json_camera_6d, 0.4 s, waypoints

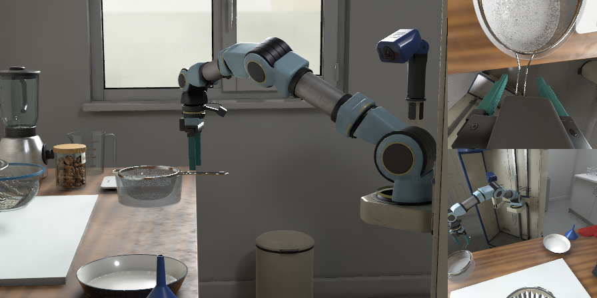R -83 43 2168, 2 99 17, 17 -17 97, 65. Camera 1267, -1 -99 -17
{"arm": {"position": [-0.083, 0.043, 2.168], "rotation": [-0.986, -0.012, 0.166, 0.166, -0.171, 0.971], "gripper": 0.065}}

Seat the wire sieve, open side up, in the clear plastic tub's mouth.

{"arm": {"position": [-0.083, -0.028, 2.156], "rotation": [-0.986, -0.012, 0.167, 0.166, -0.170, 0.971], "gripper": 0.080}}
